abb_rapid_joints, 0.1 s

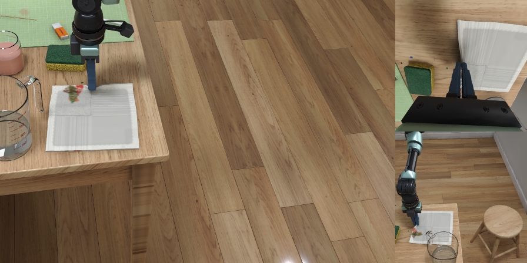R joints -49 25 109 79 -25 -72 -3, 337 -142 795, 0 0 -100, 77 64 0, 2. Torso joints 811. Camera 1018 462 1649, -61 -28 -74, -52 84 11
MoveAbsJ [-49.3,25.3,108.6,79.0,-25.3,-72.1,-2.6], vmax, fine, tool0;
g_MoveTo 2.4;
Set_torso [810.9];

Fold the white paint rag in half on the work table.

MoveAbsJ [-49.4,25.6,108.4,79.3,-25.6,-72.4,-2.2], vmax, fine, tool0;
g_MoveTo 0.0;
